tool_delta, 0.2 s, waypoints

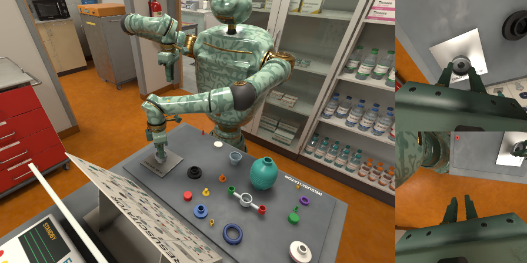R -118 355 863, 0 100 0, -33 0 -94, 18. L -140 554 587, 0 100 0, 32 0 -95, 37. Base. Camera 625, 1 61 79, 100 -2 0

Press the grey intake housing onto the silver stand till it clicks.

R500501500500500500500 L497501514500499500500 B500501500
